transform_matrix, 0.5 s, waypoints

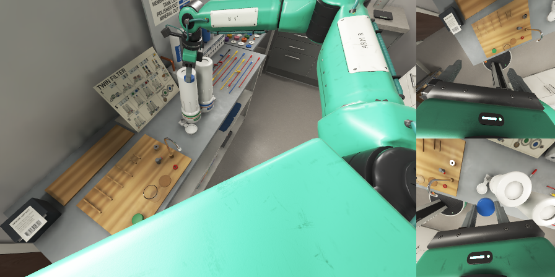R 677 -207 341, 7 15 -99, 89 -45 0, 41. L 403 299 549, 0 0 -100, 0 -100 0, 110. Base. Head -25 57. Camera 119 -30 749, 49 -24 -84, -43 -90 0
right matrix: 0.447 0.892 0.071 0.677 0.879 -0.453 0.151 -0.207 0.167 -0.005 -0.986 0.341; gripper: 0.041
left matrix: 1.000 0.001 -0.001 0.403 0.001 -1.000 -0.001 0.299 -0.001 0.001 -1.000 0.549; gripper: 0.110
base: 0.000 0.000 0.000
head: -0.444 0.989

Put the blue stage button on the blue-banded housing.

right matrix: 0.448 0.891 0.073 0.752 0.879 -0.454 0.147 -0.327 0.164 -0.002 -0.986 0.353; gripper: 0.031
left matrix: 1.000 0.001 -0.002 0.403 0.001 -1.000 -0.001 0.299 -0.002 0.001 -1.000 0.549
head: -0.443 0.988
